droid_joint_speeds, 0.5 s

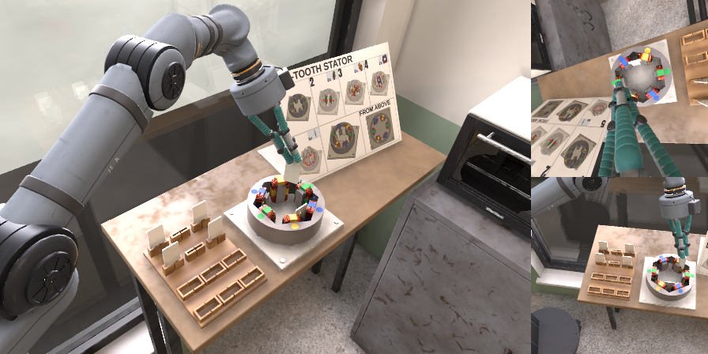R joints -10 2 61 42 -60 90 69, 747 -66 180, 11 -52 -85, -98 -18 -2, 7. Torso joints 915. Base. Camera 125 -336 727, 65 35 -67, 52 -85 6

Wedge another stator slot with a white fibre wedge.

[0.00, 0.00, 0.01, 0.09, 0.00, -0.13, 0.06, 1.00, 0.000, 0.000, 0.000, 0.000]
